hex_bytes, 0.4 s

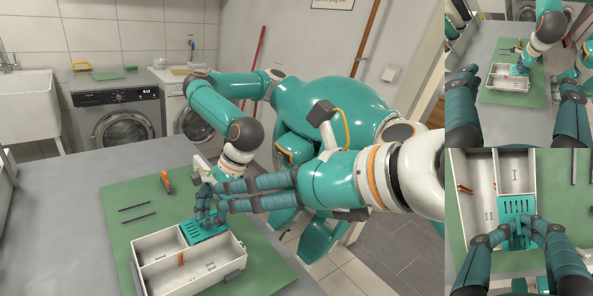R -11 439 410, -32 94 -10, -48 -7 88, 3, tips 0 -11 145, 12 9 147, -12 9 146. L 78 213 275, -47 59 66, 83 4 55, 126, tips 0 75 145, 12 -74 147, -12 -74 147. Base. Camera 537, 3 50 86, 100 -7 0

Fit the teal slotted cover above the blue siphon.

80681C84280982F838FFF800800800800800800800800800800800800800800800000800800800800800800800800800800800800
